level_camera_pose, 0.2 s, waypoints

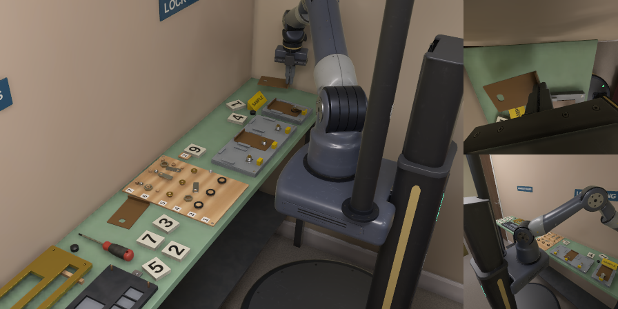R 227 941 1849, 0 100 -1, 96 0 -26, 2. Base. Camera 1008, 1 57 82, 100 -2 0
R557735712500600499596500474002 B500500500

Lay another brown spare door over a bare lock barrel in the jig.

R552733706500600499600500497000
